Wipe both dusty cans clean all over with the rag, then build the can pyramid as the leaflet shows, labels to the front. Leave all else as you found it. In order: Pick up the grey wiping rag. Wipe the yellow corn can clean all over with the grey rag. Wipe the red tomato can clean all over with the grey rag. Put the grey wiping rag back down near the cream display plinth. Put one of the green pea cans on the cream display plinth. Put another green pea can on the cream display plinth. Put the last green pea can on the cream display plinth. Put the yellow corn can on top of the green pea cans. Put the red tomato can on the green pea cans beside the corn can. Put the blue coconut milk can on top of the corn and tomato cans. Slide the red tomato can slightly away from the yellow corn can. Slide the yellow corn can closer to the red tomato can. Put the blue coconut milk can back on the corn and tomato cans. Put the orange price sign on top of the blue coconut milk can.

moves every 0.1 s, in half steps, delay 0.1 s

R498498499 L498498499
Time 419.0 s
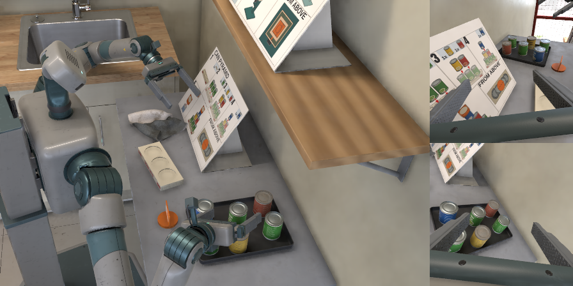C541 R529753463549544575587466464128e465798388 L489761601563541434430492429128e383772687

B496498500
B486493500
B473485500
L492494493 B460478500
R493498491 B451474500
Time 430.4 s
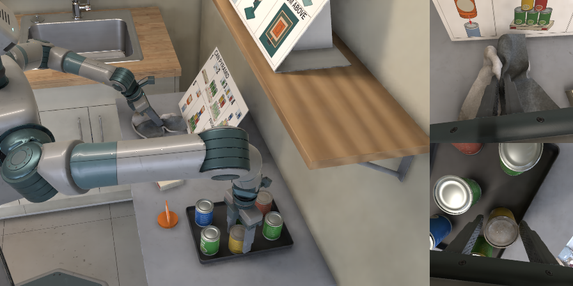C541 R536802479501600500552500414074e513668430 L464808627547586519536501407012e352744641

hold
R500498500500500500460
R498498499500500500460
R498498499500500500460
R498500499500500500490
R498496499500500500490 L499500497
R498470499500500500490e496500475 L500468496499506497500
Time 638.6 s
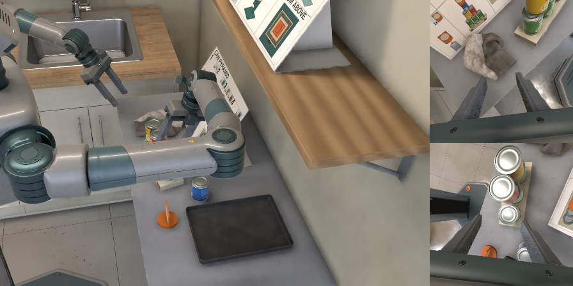C541 R478766550464593510585529544079e516698459 L428775619552586497467517407060e313707644

R464476538543504495500
R466476539543506488500
R467476537541506481500
R470476536538506478500e502486488
R476480525528504483500
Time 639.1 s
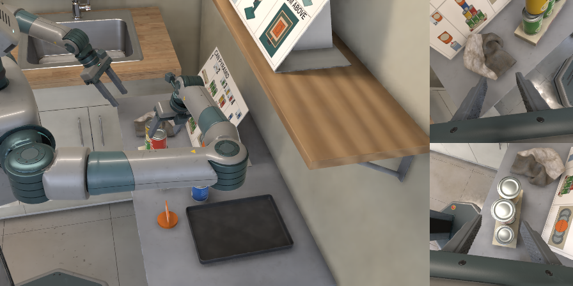C541 R471762558471589535588510546079e517698453 L428775619551586497467517407060e313707644

R484486513517502489500
hold
hold
hold
R499498497
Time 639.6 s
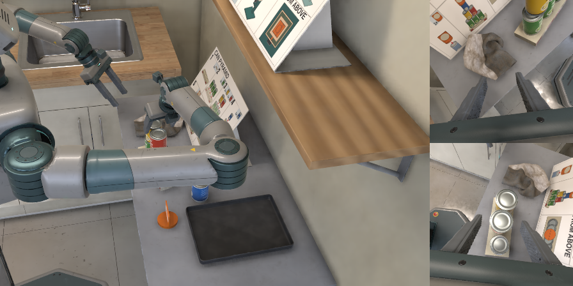C541 R469760561477587544589500546079e517697453 L428775619551586497467517407060e313706644

R498502499
R496524505
R493548512
R492564516
R492568516
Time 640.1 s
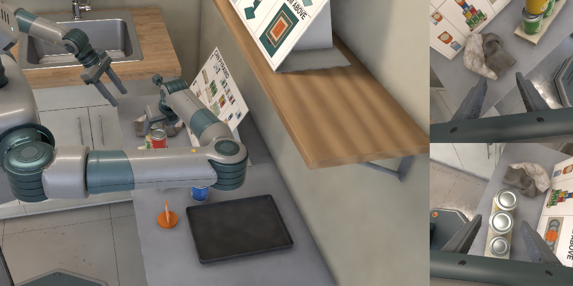C541 R468765563477587544589500546079e517701455 L428775619551586497467517407060e313706644

R491560514
R491550512
R495532507
hold
hold
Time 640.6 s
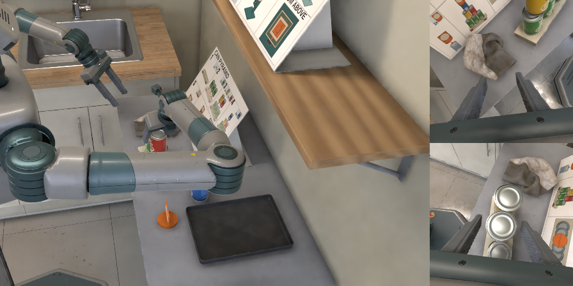C541 R467774565477587544589500546079e516707458 L428775619551586497467517407060e313706644

hold
hold
R497498497502500501460
R497498497502500501460
R499498497500500500460
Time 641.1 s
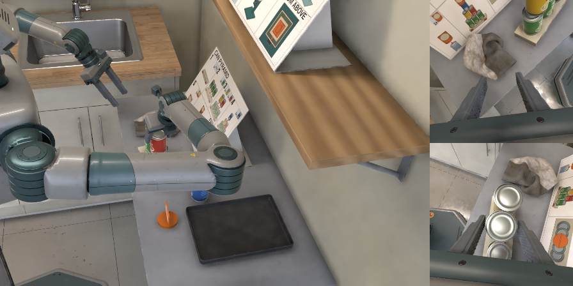C541 R467775565477586545589500546057e516707458 L428775619552586497467517407060e313706644

R499498497500500500490
R499496497500500500490
R500490496500500500490
R503484493
R510482485500498500500
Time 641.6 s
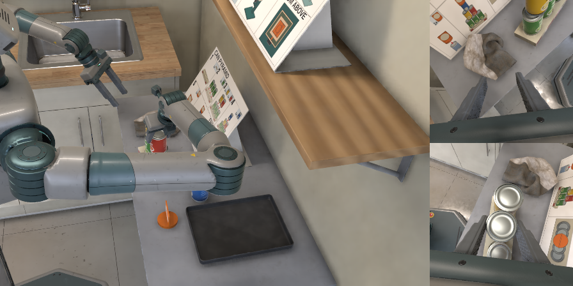C541 R467774565477587544589500546057e516707458 L428775619551586497467517407060e313706644

R517486477e505490476
R524492470502496501500e505488470
R525494469502494501500e505494463
R517494477
R510494485
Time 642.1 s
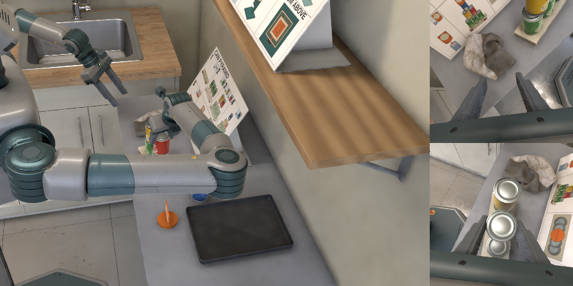C541 R471773561476586544588500548057e517705452 L428775619552586497467517407060e313706644

hold
hold
hold
R501504496499500497500
R501508496
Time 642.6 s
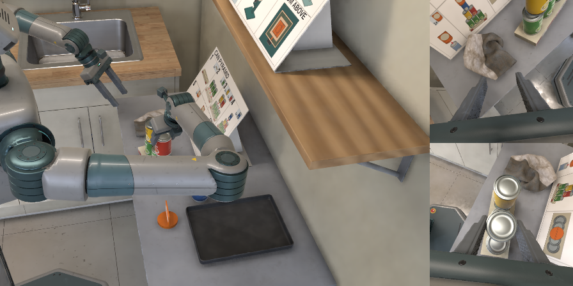C541 R472773560475586544587500549057e517705451 L428775619551586497467517407060e313706644

R501512498
R499512497
hold
R499504497500502500521
hold
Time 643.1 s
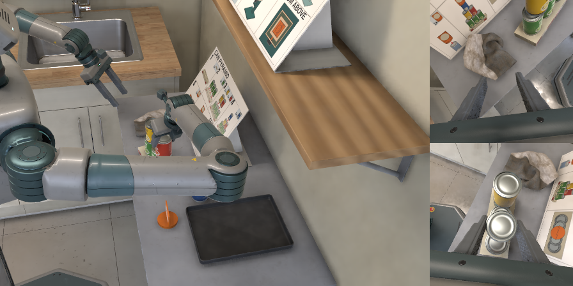C541 R472775560476587543587500548065e517706452 L428775619551586497467517407060e313706644

hold
R499500497500500500500
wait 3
R481496527
R466496556502502501500
R453496581
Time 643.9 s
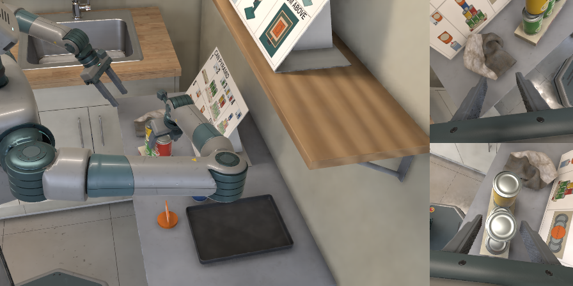C541 R471775562476587543588500548078e517707455 L428775619551586497467517407060e313706644

R451496584502504501500
R457496576e481498585
R465496560e483496568
R478496537e487498546
R487496519
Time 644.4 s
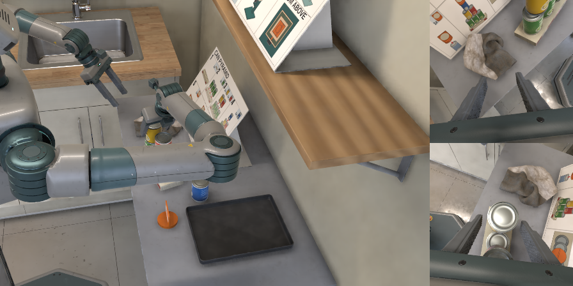C541 R463775577476587544589500547078e513707471 L428776619551586497467517407060e313707644

hold
hold
R499498497500502500500
hold
R499498497
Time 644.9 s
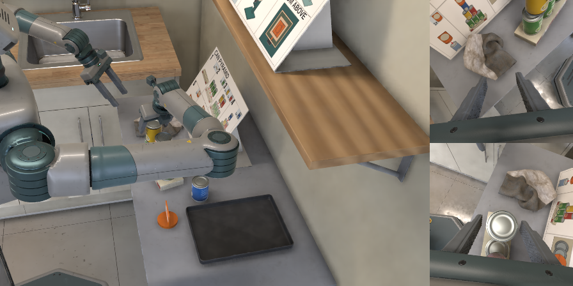C541 R462775579477587544589500546078e513707472 L428775619552586497467517407060e313706644

hold
R499498497500500500460
R499498497500500500460
R499498497500500500460
R499498497500500500490
R499498497500500500490
R500490496500500500490
R501484492
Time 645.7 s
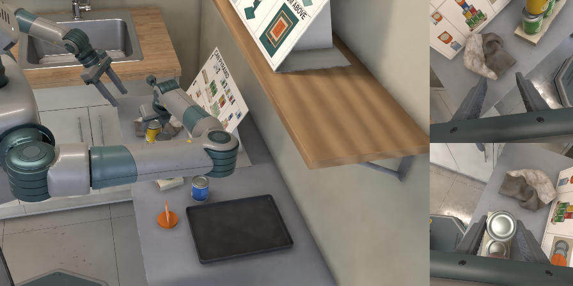C541 R462775579477587544589500546057e513707472 L428775619551586497467517407060e313706644

R505482487500498500500
R509486482503496499500
R513492477503494499500
R513494477502492501500
R509494482
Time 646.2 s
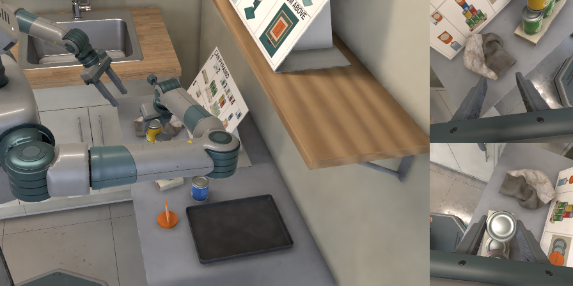C541 R463773576476586544588500547057e514706468 L428775619552586497467517407060e313706644

hold
R500496494
hold
hold
hold
R500502496
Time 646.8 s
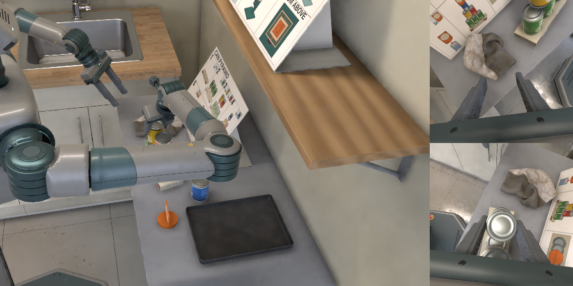C541 R464772575475586544587500549057e514706467 L428775619551586497467517407060e313706644

R501508496499502497500
R501512496
R499510497
R499506497500500500500
R499504497500500500521
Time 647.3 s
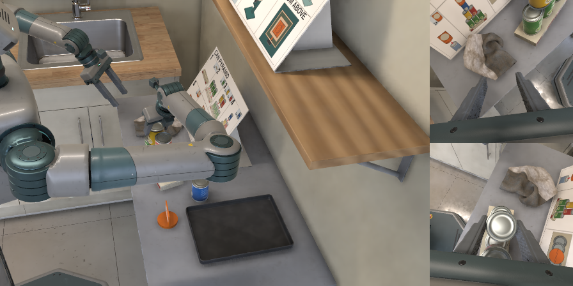C541 R464775575476587543587500549057e514707468 L428775619551586497467517407060e313706644

hold
hold
hold
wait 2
R498484495
R501466492
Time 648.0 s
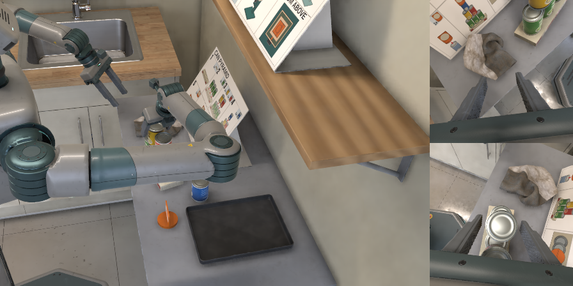C541 R464775575476587543587500549078e514707468 L428775619551586497467517407060e313706644

R511438476
R523422455500502500508
R540420427500514500500
R552438406500528500500e520456394
R568474391500550500500e518474378
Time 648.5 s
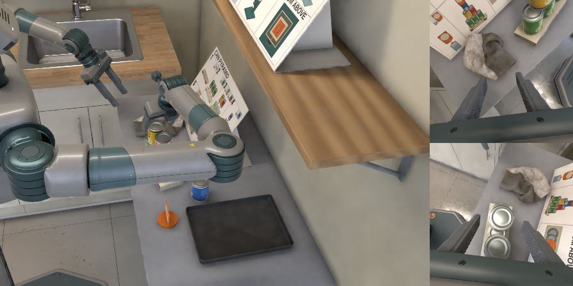C541 R469762566479587545590500544086e517699457 L428775619552586497467517407060e313706644

R579514386500566500500e511498372 Le502506501
R587542387499576502500e505522378
R594558390499580502500e499542382
R603564395500582500500e495546394
R610566400500580500500
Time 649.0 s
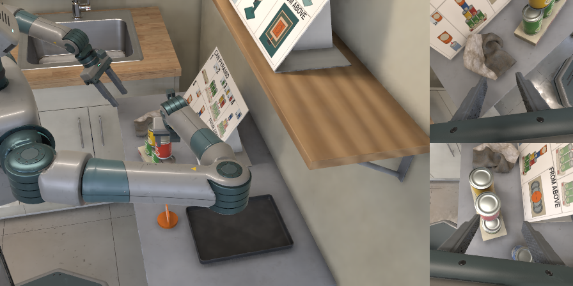C541 R486769545501587550600500497086e518702433 L428775619552586497467517407060e313707644

R609566408500576500500
R604562417500570500500
R574544440500550500500
hold
hold
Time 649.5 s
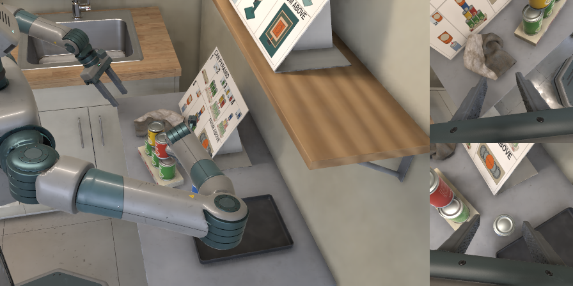C541 R504780531520587545590501457086e516711420 L428775619552586497467517407060e313707644

hold
R501500498
hold
R501504498501500498492
R503532503499502497500e500516513
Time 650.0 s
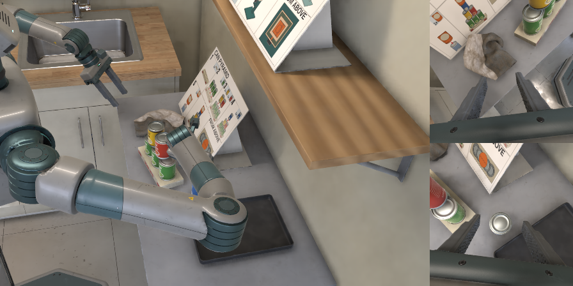C541 R505780531522587545590501456078e515711420 L428775619551586497467517407060e313707644

R505562508e497536520
R506582513e495546524
R506584513e495548519
R505572510
R504558506
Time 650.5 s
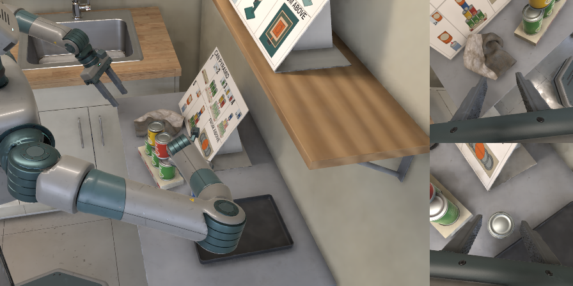C541 R506794533523587544589499455078e515719424 L428776619551586497467517407060e313707644

R503536503
hold
R500506500
hold
hold
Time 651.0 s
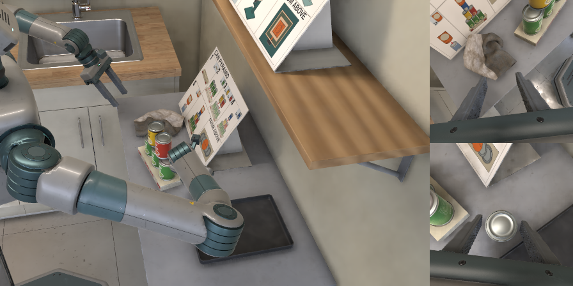C541 R506798534523587544589499455078e514722424 L428775619551586497467517407060e313707644

hold
R499498497500500500460
R499498497500500500460
R499498497500500500460
R499498497500500500490
R499492497500500500490
R499464497502500501490
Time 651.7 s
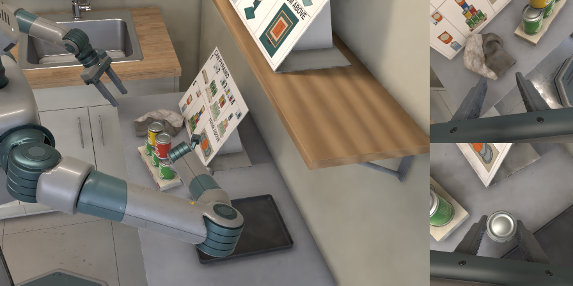C541 R506798534523587544589499455057e514722425 L428775619551586497467517407060e313707644

R496430499502498501500
R494390500502496501500e511432498
R484366503500494500500e515416501
R460360509500484500500e513412511
R434364516500474500500e511414521
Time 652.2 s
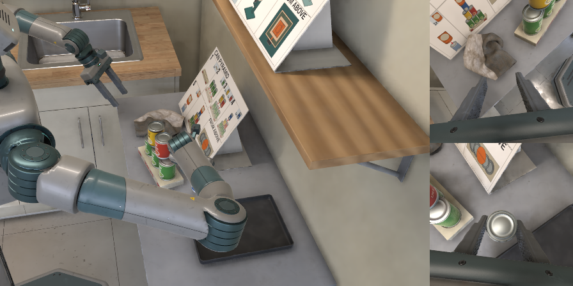C541 R505783534522587545590500457057e516711424 L428775619552586497467517407060e313706644

R411374527500464500500
R398384534500458500500
R391392547500454500500
R389398557500452500500e506434577
R392406573500452500500e504436593
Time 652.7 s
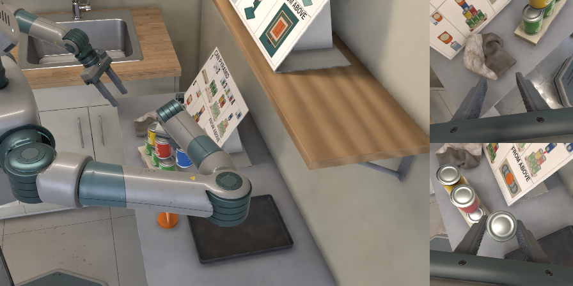C541 R488759541510587548598500480057e518696433 L428775619551586497467517407060e313707644

R399416586502452501500e496440607 Le504502501
R415436607502456501500e492454619
R433458616502460501500
R453494602502470501500
R471526577502480501500
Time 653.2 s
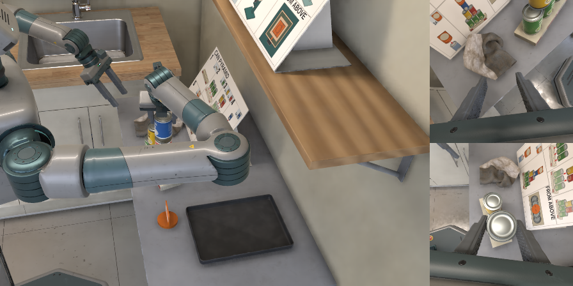C541 R471747560495587549600500510057e517688455 L428775619551586497467517407060e313707644

R486534542
R496524518
hold
hold
hold
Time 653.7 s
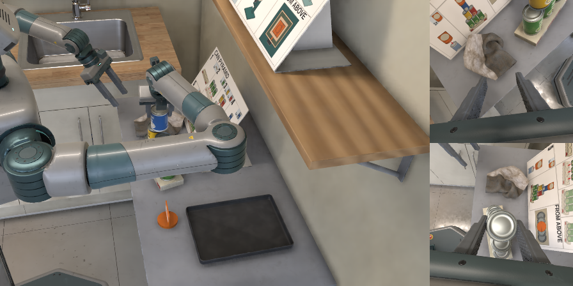C541 R469751568492587549599500516057e516692460 L429775619552586497467517407060e313707644

hold
R499508497
R500518496500502500500
R500526496
R500526496
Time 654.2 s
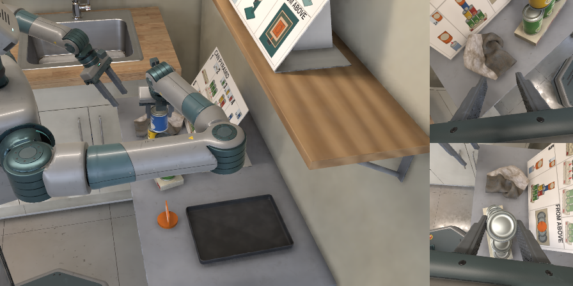C541 R469753568492587549599500515057e516693461 L428775619551586497467517407060e313707644

R499520497
R499512497
R499506497
R499502497500500500515
R499502497500500500512
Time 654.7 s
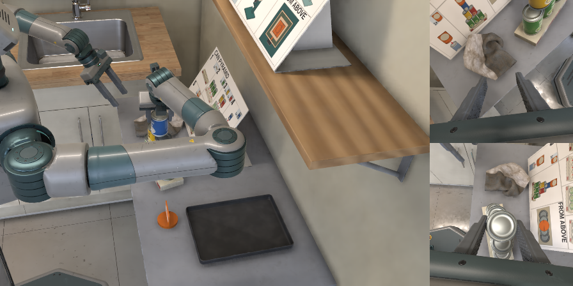C541 R469756568493587549599500515057e516695461 L428775619552586497467517407060e313707644

hold
hold
hold
hold
R500484496
R500466494
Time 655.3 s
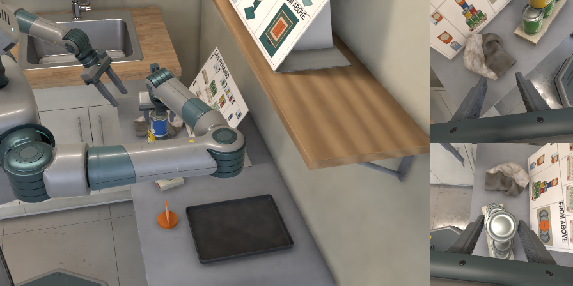C541 R469757568493587549599500515069e516696461 L428775619551586497467517407060e313707644

R505436476
R511420453e504444455
R531450424498498499500
R549498403
R558550389498496499500
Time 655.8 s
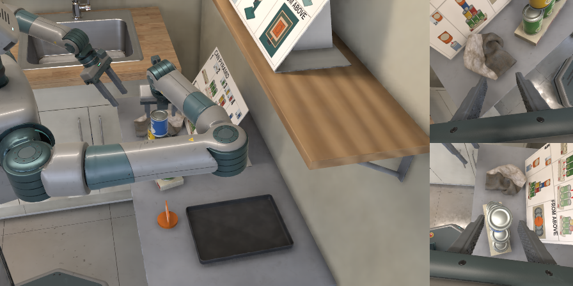C541 R473747559493587549599499515069e517689451 L428775619552586497467517407060e313706644

R559582383
R549594380497496501500e499560365
R537598373e489560364
R524594368497496501500e481552363
R513592362498496499475e471552359
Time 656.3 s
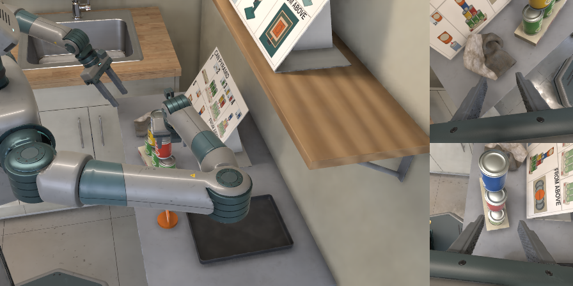C541 R482764536491588548598500518069e517700424 L428775619552586497467517407060e313707644

R504588358498496499500e463548354
R496584356e453542357
R487580357498498499500e445536360
R482572365498498499500e442528369
R483550402e455516409
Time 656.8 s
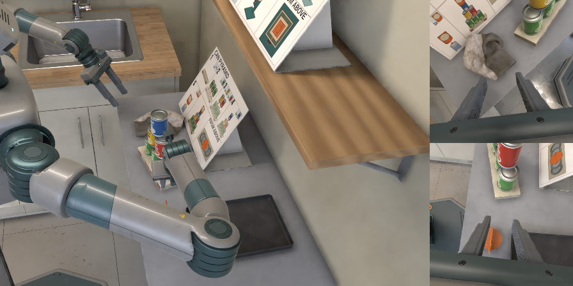C541 R482781509491588547598500520044e508709396 L428775618551586497467517407060e313706644

R489526443497498501500
hold
hold
R498500499
hold
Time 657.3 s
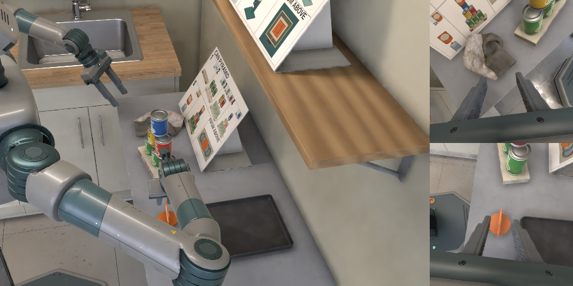C541 R481784502490588546598500521044e505709389 L428775619551586497467517407060e313706644

hold
hold
R497532503501500498492
R495564509
R493586512
R494584515
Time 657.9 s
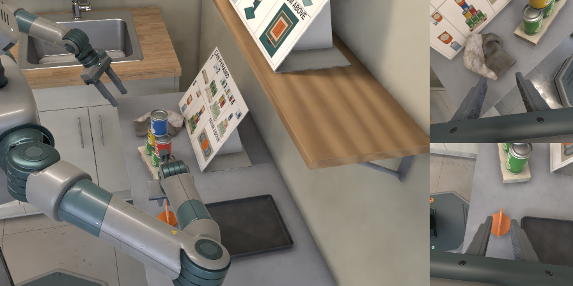C541 R480790503491588546598500521036e505714392 L428775619551586497467517407060e313706644

R495572513
R494560511e505532521
R496538505e503520516
hold
R498506499
